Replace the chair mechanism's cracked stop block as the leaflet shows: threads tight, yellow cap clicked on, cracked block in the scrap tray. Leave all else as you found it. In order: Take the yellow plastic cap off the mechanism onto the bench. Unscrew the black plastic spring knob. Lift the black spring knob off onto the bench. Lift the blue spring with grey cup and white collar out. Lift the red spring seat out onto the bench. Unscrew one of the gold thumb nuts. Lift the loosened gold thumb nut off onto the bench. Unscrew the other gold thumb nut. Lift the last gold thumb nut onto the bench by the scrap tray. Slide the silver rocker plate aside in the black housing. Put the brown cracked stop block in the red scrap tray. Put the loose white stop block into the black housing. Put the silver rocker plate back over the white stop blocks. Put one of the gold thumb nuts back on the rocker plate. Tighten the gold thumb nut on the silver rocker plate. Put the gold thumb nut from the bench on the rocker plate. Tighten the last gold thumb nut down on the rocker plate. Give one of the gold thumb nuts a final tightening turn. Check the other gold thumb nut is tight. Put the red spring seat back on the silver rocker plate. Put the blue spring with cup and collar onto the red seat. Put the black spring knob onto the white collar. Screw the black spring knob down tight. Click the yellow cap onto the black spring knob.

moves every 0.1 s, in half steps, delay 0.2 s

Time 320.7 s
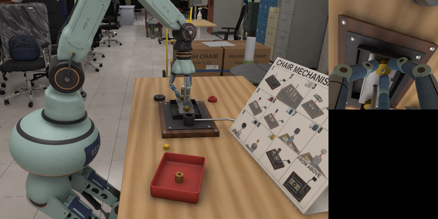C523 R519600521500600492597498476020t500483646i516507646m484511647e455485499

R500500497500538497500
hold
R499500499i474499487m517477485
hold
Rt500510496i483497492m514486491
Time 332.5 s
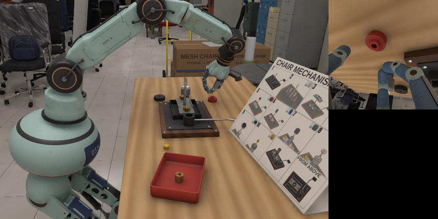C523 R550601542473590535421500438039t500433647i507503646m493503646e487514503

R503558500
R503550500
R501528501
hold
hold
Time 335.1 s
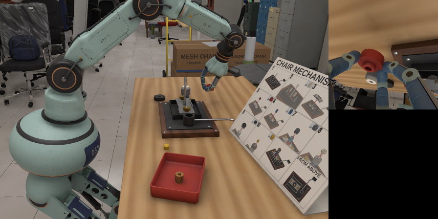C523 R545594533470591529432501426025t500451646i506502648m494501648e485510501

R441422417497458503500
R439424416499458501500
R438430415500462503500
R441442417500466506500
R452470434500476506500
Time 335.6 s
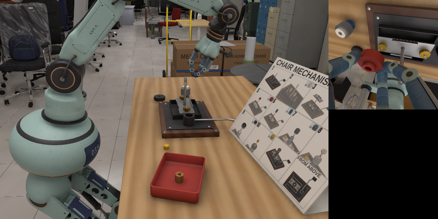C523 R531575514463591516461500408024t500451646i505502648m494501647e470495494

R468496455499484504500
R484510476
R496516493t500507500i487494493m513495493
Rt500506500i489495494m511496494
R500504500
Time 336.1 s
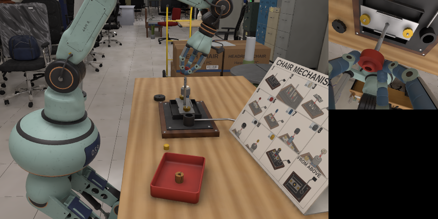C523 R520568498458590509479500402024t500451646i505502648m494501647e462489490

hold
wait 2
R499502499
R497506497
R499508499
R500508500
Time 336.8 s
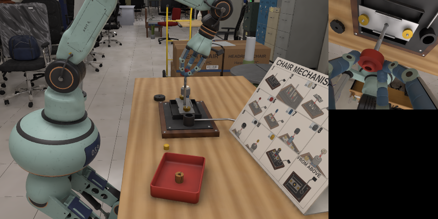C523 R519570498457590508479499402025t500450647i506502648m494501648e463489490

R500510500
R500510500
R500508500
R500508500
R500510500
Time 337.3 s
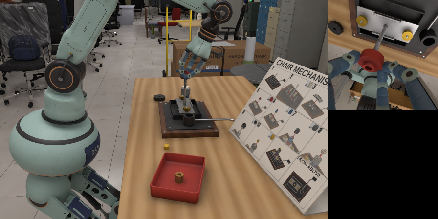C523 R519572498457590508479499402025t500450647i506502648m494501648e463489490

R500510500
hold
hold
hold
R500526500
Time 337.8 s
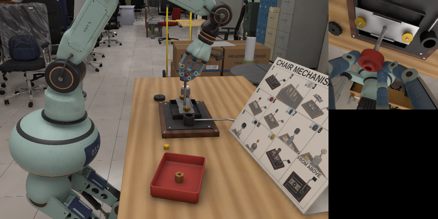C523 R519574498457590508479499402025t500450647i506502648m494501648e464490490

R500556500
R500578500
R500588500t500507499i487494492m512495493
R500580500t500508499i486493492m514494492
R500566500t500509499i485493491m515494491
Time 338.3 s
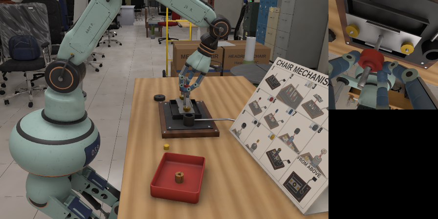C523 R519587498457590508479499402025t500450647i506502648m494501648e467492490

R500544500
R500524500
Rt500508499i487494492m513495493
R500502500t500506500i489495494m511496494
hold
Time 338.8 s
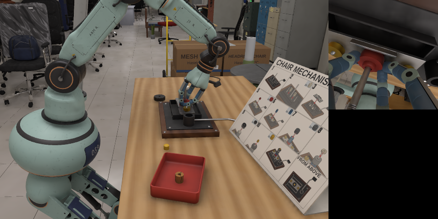C523 R519600498457590508479499402025t500451647i505502648m494501647e473497491

R500500500
Rt500496500i496499498m504500498
Rt500491499i502503500m498503500
hold
Rt500491499m498503500
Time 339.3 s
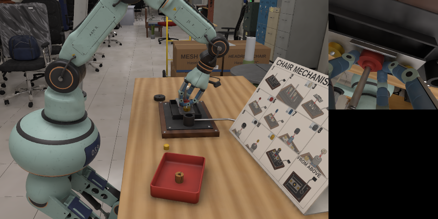C523 R519600498457590509479499402027t500448647i506502648m494502648e473497491

Ri502502500m498503500
Ri502502500m499502500
Ri503502500m500501499
Rt500499501
Ri503501500m500499499
Rt500499501
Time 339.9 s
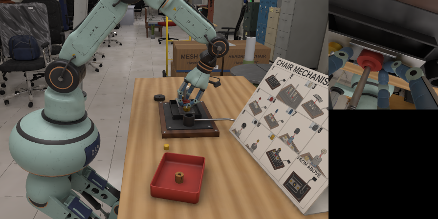C523 R519600498457590509479500402039t500437646i509505647m491505647e473497491

Rt500497500i502500500
Rt500497500i501499499
Rt500497500
Rt500508501i505502500m495503501
R501482499t500526500i525515500m474515500
R504458496m475515500
R511448494i519512500
R521452495
R534448494
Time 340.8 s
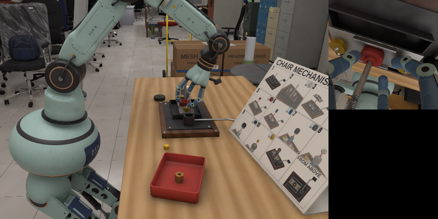C523 R520596498457590508479499402054t500455647i526515647m474514647e471495490

R541440492501498501500
R541434504510478496500
R537436522521450487500
R526450545527432481500
R514470561528424480500
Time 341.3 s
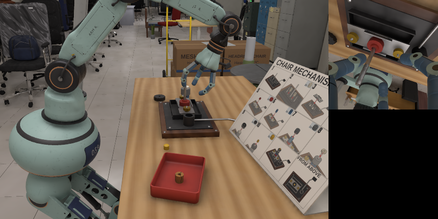C523 R528580497458590508486503401064t500460647i535520647m466520647e472496490

R502488566527422481500
R497498569525422480500
R492504565524422481500
R490506562521422481500
R491510561520420483500
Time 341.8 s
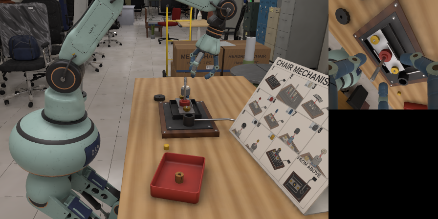C523 R532573512470595506554522419064t500460647i535520647m466520647e468493496

R490510560517420483500
R488514558515420481500
R488516558514420483500
R487518560511418483500
R485520561510420484500
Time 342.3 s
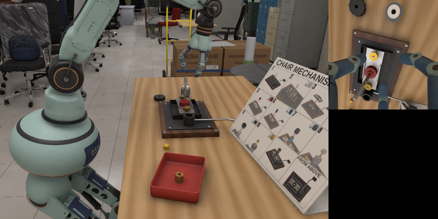C523 R530576529482598503597518482064t500460647i535520647m466520647e462489501

R484524562507418484500
R484530565504418484500
R484536560501424487500
R485542550501436490500
R492538531501458493500
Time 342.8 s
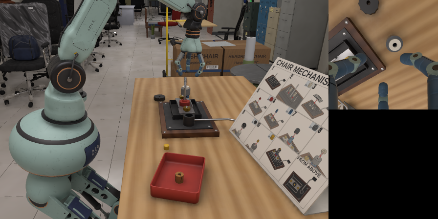C523 R526582545495600501583504556064t500460647i535520647m466520647e459488506

R497526511
R499512501
hold
R500502500500500500500
hold
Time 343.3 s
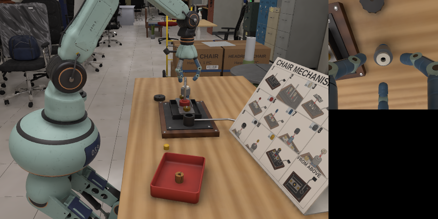C523 R525590553500600500561500579064t500460647i535520647m466520647e460489510

hold
R500518500
R500544500
R501570499
R503586500
R501580499
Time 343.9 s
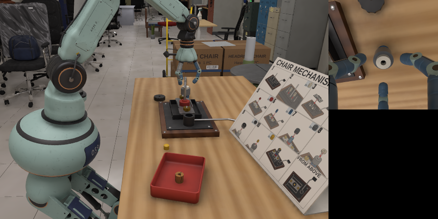C523 R525595553500600500561500579064t500460647i535520647m466520647e461491511

R500560500
R500532500
R500512500
hold
hold
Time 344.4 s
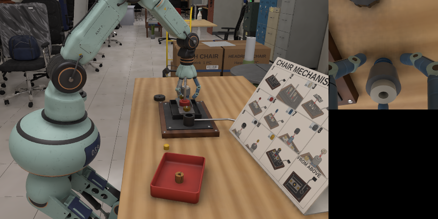C523 R525612553500600500561500580064t500460647i535520647m466520647e468496514

Rt500503500i498499500m502499500
Rt500505500i496498500m505497500
Rt500505500
Rt500505500i496498500m505497500
Rt500505500i496497500m505497500
Rt500505500i496497500m505497500
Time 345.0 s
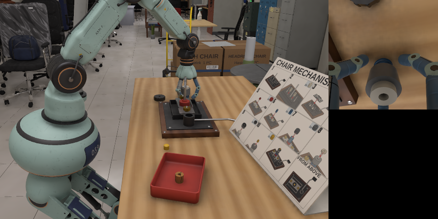C523 R525613553500600500561500579055t500465647i531518647m470517647e468496514

Rt500505500i496498500m505497500
Rt500505500i496498500m505497500
Rt500505500i496498500m505497500
Rt500505500i496498500m505497500
Rt500505500i496498500m505497500
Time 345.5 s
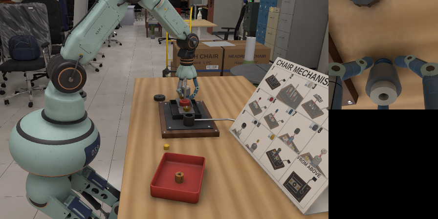C523 R525613553500600500561500579040t500473647i526515647m477513647e468496514

Rt500505500i496498500m501500500
Rt500500499i496498500
Rt500500499i496497500
Rt500506498i494496498m509494497
Rt500513496i488493494m515490493
Rt500514495i486492493m517490492
R500490500
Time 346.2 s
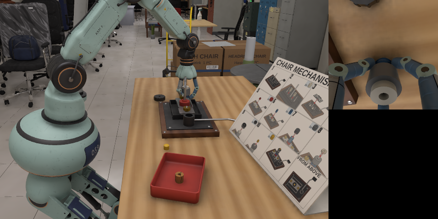C523 R525612553500600500561500579032t500476646i521512647m479512647e468496514

R500476500
R498454487500502500500i486491492m517489491
R498434470t500513494i485491492
R495424453500504500500t500515494i483490491m519488490
R495422442500506500500t500517492i482489490m521487488
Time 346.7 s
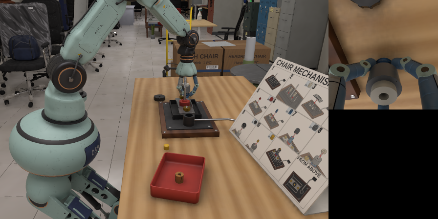C523 R525607552500600500561500579029t500478647i520512646m481512647e466494513

R493426435500506500500
R493430432500506500500
R493430427499506501500
R492434425499508501500
R493438427499508501500
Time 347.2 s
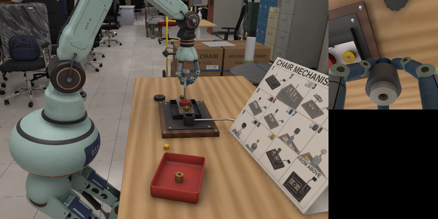C523 R523588536501600501565499576029t500478646i520512646m481511647e454485501

R493438427499506501500
R493442424500506500500
R493450424
R495470436497504500500
R496490452
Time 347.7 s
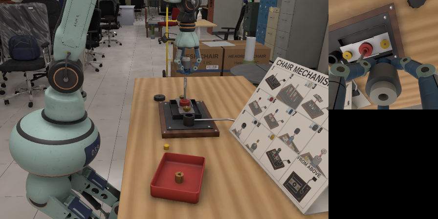C523 R521570516500600501570499572029t500478646i520512646m481511647e442479493

R498508473499502501500
R500514489
R500512497
hold
hold
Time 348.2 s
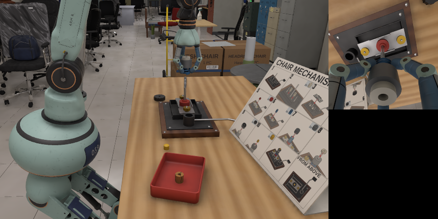C523 R520568504500600500571500570029t500478646i520512646m481511647e439478491

R500514503
R500530503
R500550500
R500560500
R500552500
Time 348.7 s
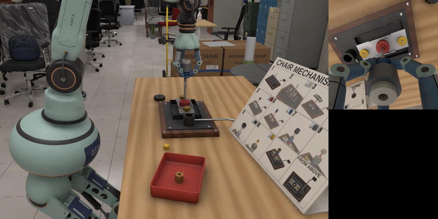C523 R520572505500600500571500570029t500478646i520512646m481511647e440478491

R500536500
R499524499
R500516500
R500514500
R500514500
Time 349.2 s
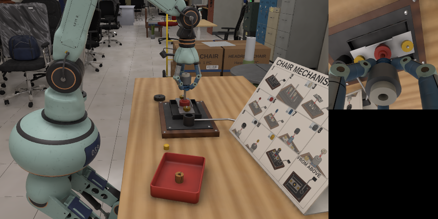C523 R520585505500600500571500570029t500478646i520512646m481511647e445480492

hold
R500502500
hold
hold
R500522500
R500542500
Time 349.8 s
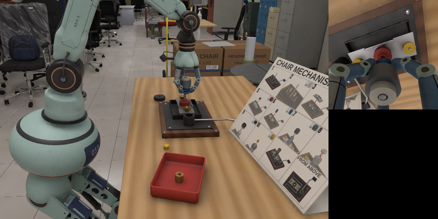C523 R520588505500600500571500570029t500478646i520512646m481511647e446481492

R500542500
R499528499
R499512499
hold
R499500501
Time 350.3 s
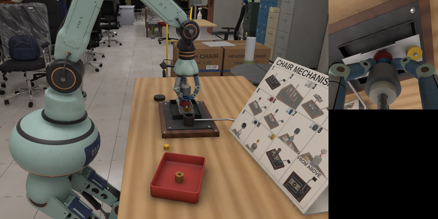C523 R520596505500600500571500570029t500478646i520512646m481511647e450482493

hold
R500502500t500512495i486491493m516489492
Rt500504499i495497498m506496498
R500500500500498500500t500499500i501501500m499501500
Rt500497500i503502500m497502500
R500502500500498500500t500495500i504502500m496502500
R500502500500496500500t500483499i515508499m485508499
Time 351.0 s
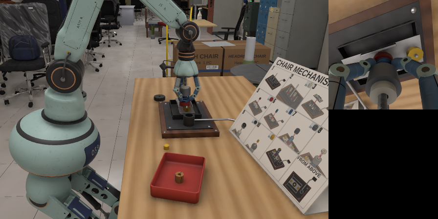C523 R520596505500600500571500571031t500477647i521512646m480512647e451482493

R500494500t500483500i513507500
R500462500t500488500
R500422500
R500390500m499501500
R499376504500496500500
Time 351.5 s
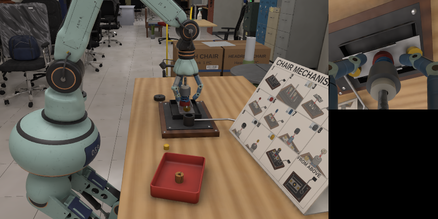C523 R520593505500600500569500572063t500460646i534520646m466520646e449482492

R493394513500482500500
R485428530500464500500
R473470554500446500500
R460504573501434501500
R454530578500426503500
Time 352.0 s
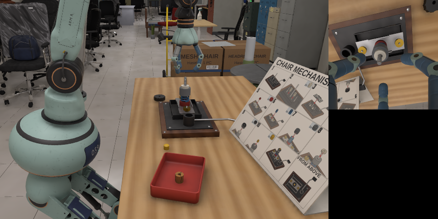C523 R518566508501600500559500581066t500459647i535520646m465521646e437477491

R456544580500420500500
R459552577501418499500
R460556573503418500500
R463560567501420501500
R463566567501420501500
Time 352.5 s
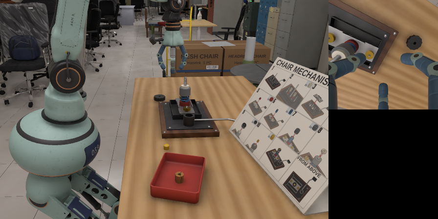C523 R507574528501600500493501600066t500459647i535521646m465521646e435477492

R461574568501420501500
R463576564501424499500
R471570550501440499500
R481558531503460500500
R492542514503480500500
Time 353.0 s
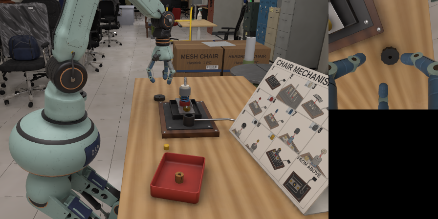C523 R497592547500600499427501568066t500459647i535521646m465521646e443480500

R499526504
R500510500
hold
hold
hold
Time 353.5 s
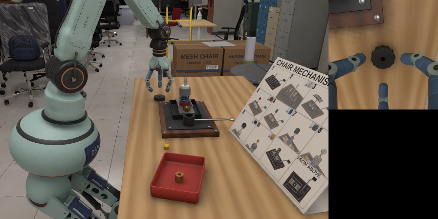C523 R495602551500600500415500553066t500459647i535521646m465521646e448482505

R500524500
R500548500
R503556500
R503546500
R500526500
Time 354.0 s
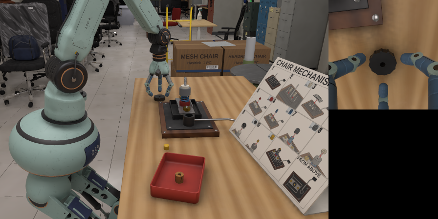C523 R495609551500600500415500553066t500459647i535521646m465521646e450484507

hold
hold
hold
Rt500505500i496498500m504498500
hold
Rt500505500i496498500m504498500
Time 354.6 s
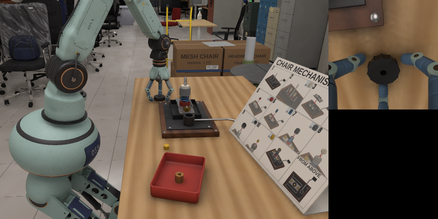C523 R495613551500600500415500553066t500459647i535521646m465521646e454486510

Rt500505500i496498500m504498500
Rt500505500i496498500m504498500
Rt500505500i496497500m504498500
Rt500505500i496497500m503498500
Rt500501500m504497500
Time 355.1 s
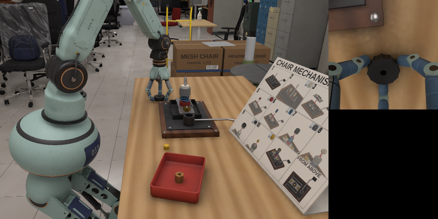C523 R495613551500600500415500553051t500467647i529517646m471517646e454486510

Rt500504499i496498499m504497499
Rt500510496i488493495m512493495
Rt500517493i480488491m519489491
Rt500518493i478487490m521488490
R500498500m520488491
R500486500
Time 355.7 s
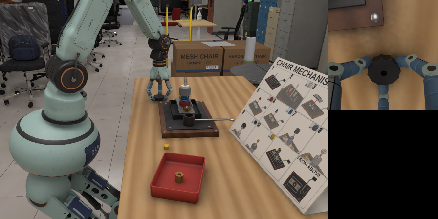C523 R495613551500600500415500553045t500470646i527516646m474516646e454486510

R503468497500498500500i479488491
R511440480500492500500
R522416460500486500500
R532404442500480500500
R539404429500476500500
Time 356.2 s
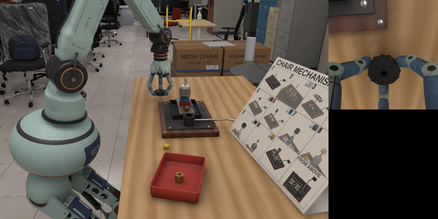C523 R496604548500600500413500550045t500471646i527516646m474516646e450483506

R546406422500472500500
R547410417499470501500
R550414412499470501500
R551420410499472499500
R552430409499474499500
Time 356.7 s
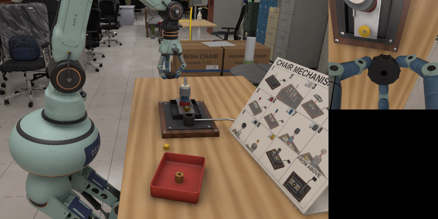C523 R507578528500600501404500527045t500471646i527516646m474516646e438478494

R551446410497476500500
R539484432497484500500
R526516456499490499500
R512526479
R504520493
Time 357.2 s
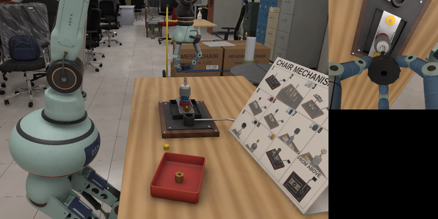C523 R519566506500600501400500508045t500471646i527516646m474516646e437477491

R500510500
R500504500
hold
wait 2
R500502500
R499506499
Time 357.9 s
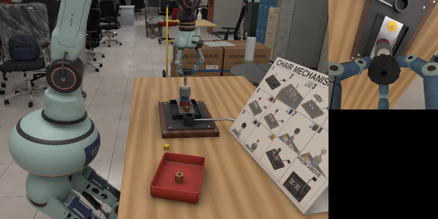C523 R520570505500600500400500507045t500471646i527516646m474516646e439478491

R500510497
R501510499
R501510501
R500510500
R500510500
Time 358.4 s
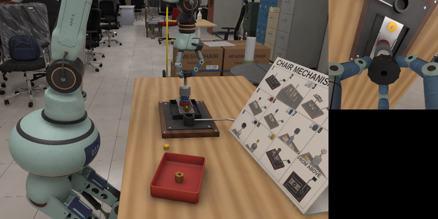C523 R520572504500600500400500507045t500471646i527516646m474516646e440478491

R500510500
R500510500
R500510500
R500510500
R500510500i478489491m519487492
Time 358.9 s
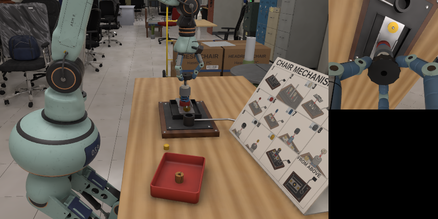C523 R520575504500600500400500507045t500471646i527516646m474516646e441479491

R500510500
R500510500
R500510500
R500510500
R500510500
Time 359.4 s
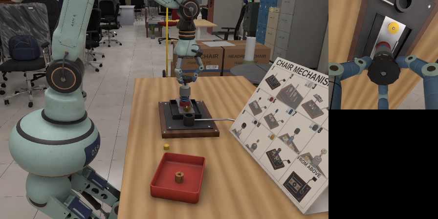C523 R520577504500600500400500507045t500471646i526516646m473515646e442479491

R500510500
hold
R500500500i480487491m521488491
hold
hold
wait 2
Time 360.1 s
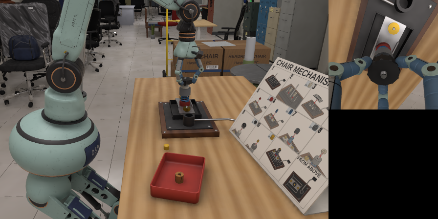C523 R520579504500600500400500507045t500471646i526516646m473515646e442479491

hold
R499500501500548500500
R497500500499598501500
R497500500500618503500
R497500500501620501500
R497500500500620500500
R497500500499620501500
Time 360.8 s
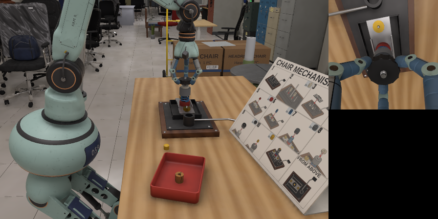C523 R520579504500600500420500560045t500470646i527515646m474515646e442479491

R497500500500620503500
R499500501500620503500
R497500503499622501500
R497500503500620500500
R497500503501620501500
